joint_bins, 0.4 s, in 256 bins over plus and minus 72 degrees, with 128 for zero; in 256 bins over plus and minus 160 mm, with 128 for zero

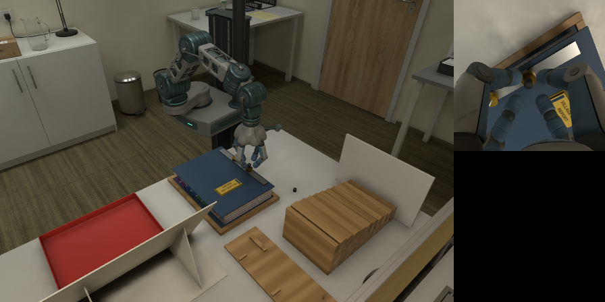R joints -20 -69 35 79 0 66 82, 231 511 868, 0 0 -100, 99 11 0, 34, tips 0 -26 157, 26 0 157, 0 26 157, -27 0 157. Torso joints 506. Base. Camera 929 1134 1597, -55 -59 -59, -72 69 -1

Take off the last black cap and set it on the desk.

129 127 129 130 128 125 128 54 128 128 128 128 128 128 128 128 128 128 128 128 128 128 128 128
